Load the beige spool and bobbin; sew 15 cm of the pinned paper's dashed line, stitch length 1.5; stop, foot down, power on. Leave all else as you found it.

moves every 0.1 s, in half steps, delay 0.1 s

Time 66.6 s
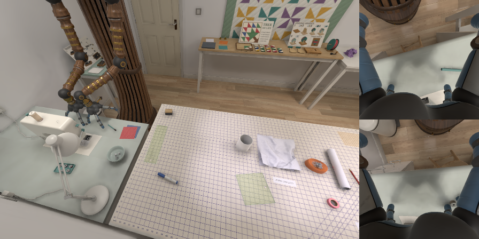C549 R254747487494599512542514410195t500363659i637500662m500639661r362500662e263650579 L311744474521597508592478533195t500637658i637500662m500363662r363500662e366647541

Lm500498499
R502496502 L500498502
R504490504 L500494500
R508490505 L498492498m500498499
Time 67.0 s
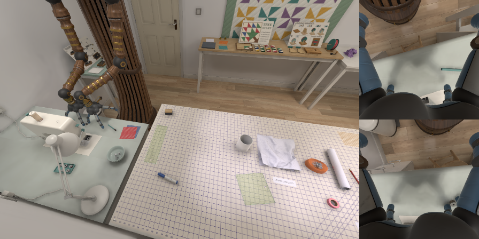C549 R254746487494599512542514410195t500363659i637500662m500639661r362500662e263650579 L311743474521597508592477533195t500637658i637500662m500361661r363500662e366647541

R510494505 L496492498
R510496507 L494494498m499500500
R510496507 L494496498m500501501
R508490505m502500500 L494498496m500501500
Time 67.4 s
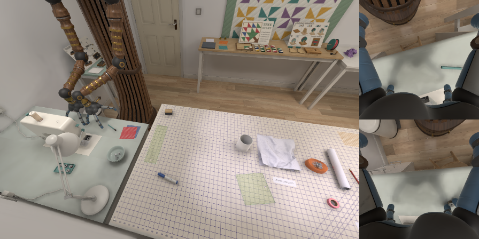C549 R256745488493599514541515410195t500363659i637500662m498638662r362500662e263650579 L310742473523597508591476533195t500637658i637500662m500362662r363500662e364647540

R504484504 L496498496m500499499
R502480502 L498490498m500497497
R502482502m504500500 L500482500m500495496
R502488502 L500480500m500495496
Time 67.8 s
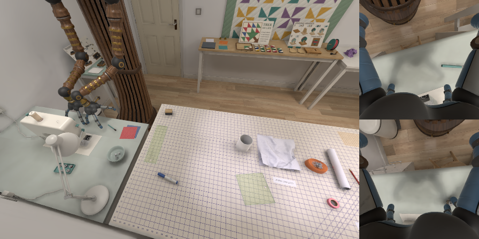C549 R257742488493599513541515410195t500363659i637500662m499638662r362500662e264650581 L309741472523597508591476533195t500637658i637500662m500364663r363500662e364646539

Rm501500500 L502482502m500497498
Rm499500500 Lm500498499
L502496502
L500498502
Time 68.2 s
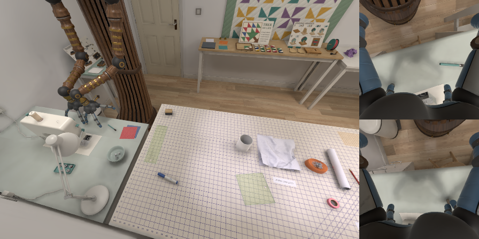C549 R257741488493599514542515410195t500363659i637500662m501638662r362500662e264650581 L309738472523597508591476533195t500637658i637500662m500362661r363500662e364647539

Rm499500500
Lm500501500
hold
R500498502 L502498502
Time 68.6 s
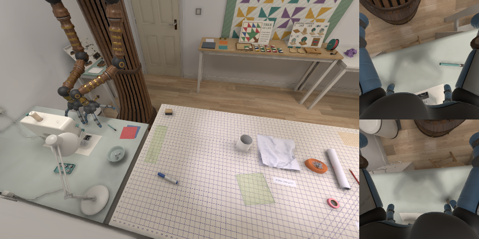C549 R257741488493599514542515410195t500363659i637500662m500638662r362500662e264650581 L309738472523597508591476533195t500637658i637500662m500362662r363500662e364647539

R496494500 L506494504
R492492499 L510492507
R488492495 L513494511
R484494493 L513496511
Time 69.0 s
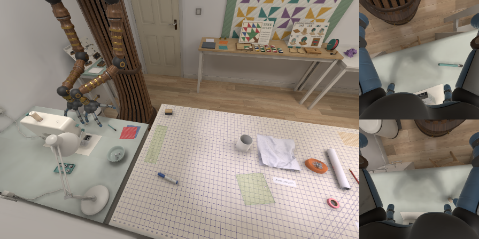C549 R255740488493599514542515410195t500363659i637500662m500638662r362500662e264650581 L310737473523597508591476533195t500637658i637500662m500364663r363500662e365647540

R483498491
R488500493
R494498496
L502498502
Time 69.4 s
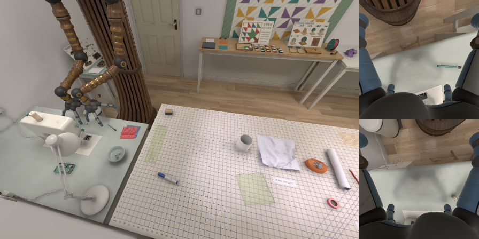C549 R252740486493599514542515410195t500363659i637500662m500638662r362500662e263650578 L312737474523597508591476533195t500637658i637500662m500364663r363500662e366647542

hold
hold
hold
R500498500 L500500500
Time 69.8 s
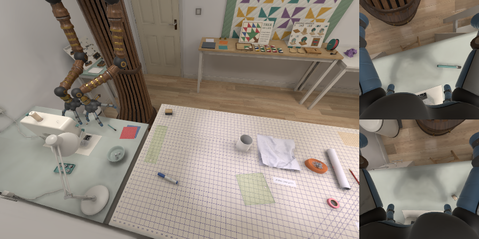C549 R252740486493599514542515410195t500363659i637500662m500638662r362500662e263650578 L312737474523597508591476533195t500637658i637500662m500364663r363500662e366648542

R498496498 L502508498
R494494496 L504516496
R494492496 L500516494
R494492496 L495512492
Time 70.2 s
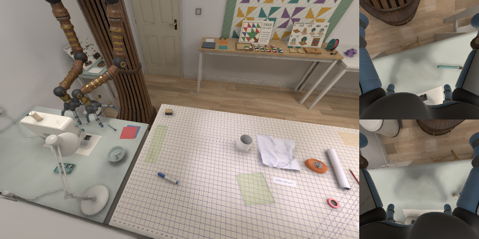C549 R251739485493599514542515410195t500363659i637500662m500638662r362500662e262650578 L312739473523597509591475533195t500637658i637500662m500364663r363500662e366647541

L494504494
L492498497
L492494497
L492494499
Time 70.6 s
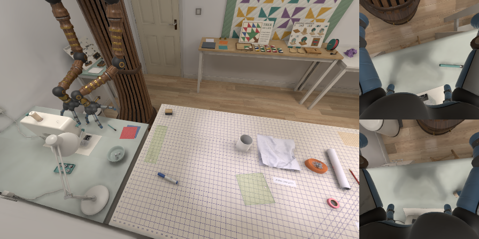C549 R250739484493599514542515410195t500363659i637500662m500638662r362500662e262650577 L310740471523597508591475533195t500637658i637500662m500364663r363500662e364646539

L492494499
L494494496
L494492496
L494492498
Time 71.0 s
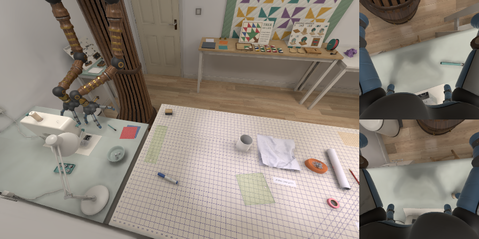C549 R250739484493599514542515410195t500363659i637500662m500638662r362500662e262650577 L308739471523597508591475533195t500637658i637500662m500364663r363500662e363646538

L498490502
L504488506
L511486511
L513488513
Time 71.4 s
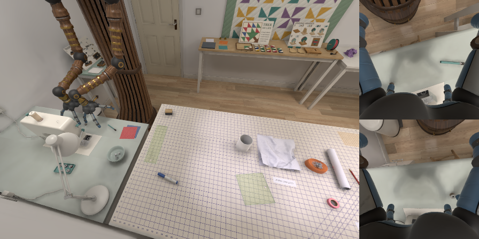C549 R250739484493599514542515410195t500363659i637500662m500638662r362500662e262650577 L308737471523597508591476533195t500637658i637500662m500364663r363500662e363646538

L509492509
hold
hold
hold
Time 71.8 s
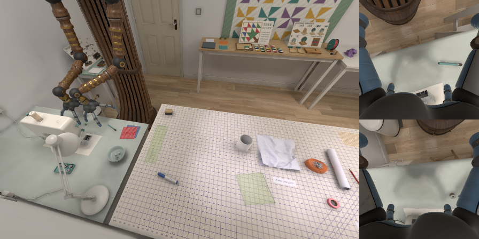C549 R250739484493599514542515410195t500363659i637500662m500638662r362500662e262650577 L309736472523597508591476533195t500637658i637500662m500364663r363500662e365647540

hold
hold
hold
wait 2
R506508504 L502510502
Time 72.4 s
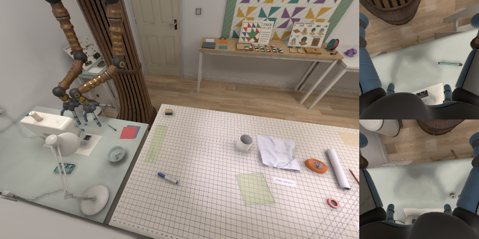C549 R250739484493599514542515410195t500363659i637500662m500638662r362500662e262650577 L309736472523597508591476533195t500637658i637500662m500364663r363500662e365647540

R510520507 L502522502
R513524509 L502524502
R510522507 L502520502
R508520505 L500516500
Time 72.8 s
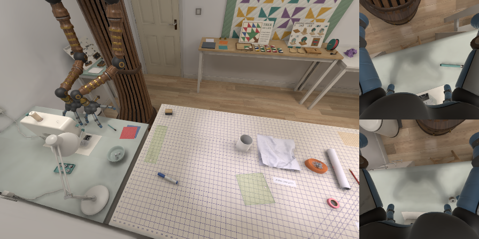C549 R252743485493599514542516410195t500363659i637500662m500638662r362500662e262650578 L309740472523597508591475533195t500637658i637500662m500364663r363500662e364646539

R506514504 L498512500
R506508504 L498506498
R506502506 L496502496m500498499
R508498505 L494500496
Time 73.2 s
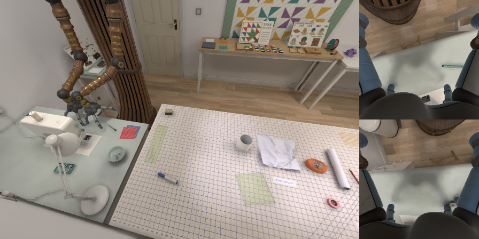C549 R253746486493599514542515410195t500363659i637500662m500638661r362500662e262650577 L309743472523597508591476533195t500637658i637500662m500364663r363500662e363646538

R508498505 L496498496m500497498
Rm501500500 L498498498
hold
Rm503500500 Lm499495497
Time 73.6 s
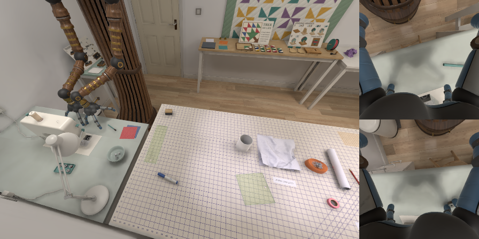C549 R254746487493599514541515410195t500363659i637500662m498638661r362500662e263650578 L308743471523597508591476533195t500637658i637500662m501365663r363500662e362646537

hold
Rm504499500 Lm499494496
R504496502 L500496502m499494496
R504492502 L500494500m499494495
R502490504 L500490500m499494495
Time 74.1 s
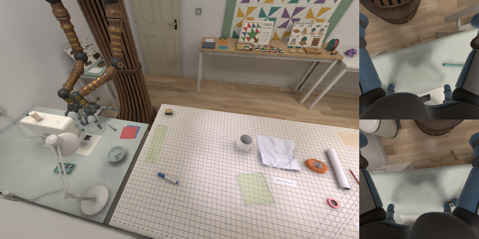C549 R255745486493599514541515410195t500363659i637500662m499636662r362500662e263650578 L308742471523597508591476533195t500637658i637500662m500364663r363500662e362646537

R502488504m504502499 L500486500m499493495
R502484504 L500484500m499493495
R502484502m504503499 L498482500m499493495
R504490502m505501499 Lm499493494
